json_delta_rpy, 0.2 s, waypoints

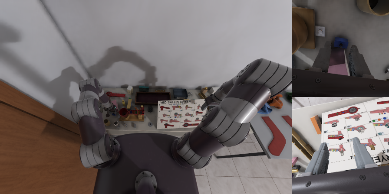R 340 -435 1069, 0 0 -100, 0 100 0, 50. L 425 318 817, -1 1 -100, 9 100 1, 38. Base. Head 0 56. Camera 14 0 1701, 56 0 -83, 0 -100 0

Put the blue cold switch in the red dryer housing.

{"right": {"position": {"x": -0.3, "y": -0.2, "z": -0.1}, "rotation": {"roll": 0.0, "pitch": 0.1, "yaw": 0.0}}, "left": {"position": {"x": 0.1, "y": 0.0, "z": -19.1}, "rotation": {"roll": 0.1, "pitch": -0.3, "yaw": 0.0}}, "base": {"forward": 0.1, "left": 0.1, "turn_left": 0.0}}
